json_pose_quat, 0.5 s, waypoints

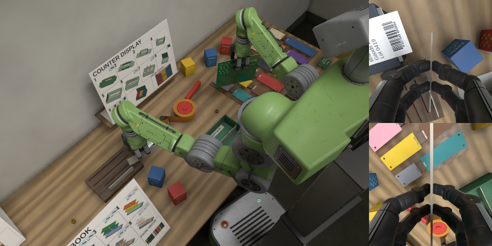R 541 -152 230, 0 0 -100, -96 29 0, 0, tips 18 -4 146, 18 7 145, -18 6 146, -18 -5 146. L 446 403 132, -11 -5 -99, -99 5 11, 0, tips 18 6 145, 18 -5 146, -18 -5 146, -18 7 145. Base. Camera -158 577 1272, 46 -29 -84, -55 -84 -1
{"right": {"position": [0.541, -0.152, 0.230], "rotation": [0.001, -0.598, 0.802, -0.002], "gripper": 0.000, "thumb": [0.018, -0.004, 0.146], "index": [0.018, 0.007, 0.145], "middle": [-0.018, 0.006, 0.146], "ring": [-0.018, -0.005, 0.146]}, "left": {"position": [0.446, 0.403, 0.132], "rotation": [0.060, 0.688, -0.723, -0.020], "gripper": 0.000, "thumb": [0.018, 0.006, 0.145], "index": [0.018, -0.005, 0.146], "middle": [-0.018, -0.005, 0.146], "ring": [-0.018, 0.007, 0.145]}, "base": [0.000, 0.000, 0.000]}

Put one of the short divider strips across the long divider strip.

{"right": {"position": [0.541, -0.152, 0.231], "rotation": [0.001, -0.598, 0.802, -0.003], "thumb": [0.018, 0.018, 0.133], "index": [0.018, -0.024, 0.125], "middle": [-0.018, -0.023, 0.129], "ring": [-0.018, 0.022, 0.130]}, "left": {"position": [0.415, 0.260, 0.131], "rotation": [0.068, 0.462, -0.884, -0.019], "thumb": [0.018, -0.013, 0.133], "index": [0.018, 0.024, 0.127], "middle": [-0.018, 0.023, 0.128], "ring": [-0.018, -0.021, 0.128]}}
